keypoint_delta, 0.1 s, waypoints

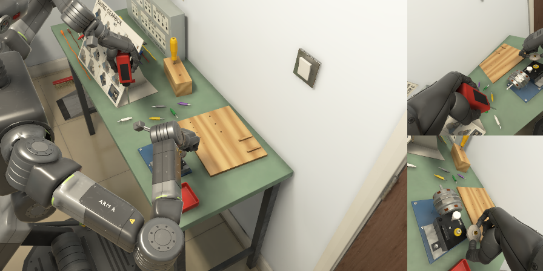R -49 890 763, 0 100 0, 43 0 90, 19, tips 17 23 107, 17 69 108, 6 45 63, -10 43 56, -22 42 51. L -237 706 968, 0 100 0, -94 0 -35, 35, tips 5 -20 123, 22 -69 125, 5 -71 126, -13 -71 122, -27 -67 109. Base. Camera 992, 2 72 69, 100 -3 0

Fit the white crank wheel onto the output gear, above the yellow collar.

R497515500506500512493500485t501511496i502489495m500500500r500499500l501499500 L501499499512500506485500496t509462487i498521493m500511497r501505499l500500500 B500499500
